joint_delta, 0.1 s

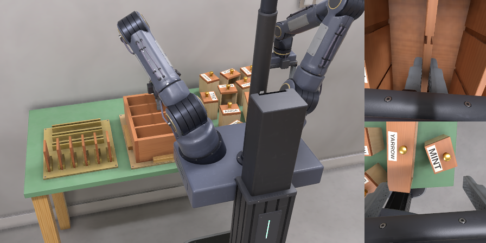R joints 6 3 5 126 -26 54 14, 320 -257 245, 0 0 -100, 1 -100 0, 110. L joints 10 45 10 100 -43 43 -59, 479 210 94, 0 0 -100, -100 1 0, 9. Torso joints 575. Base. Camera -1039 509 1147, 78 -21 -59, -26 -97 0

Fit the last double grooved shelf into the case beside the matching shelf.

R500500500499500501500500 L501502500498501500499491 B500500500
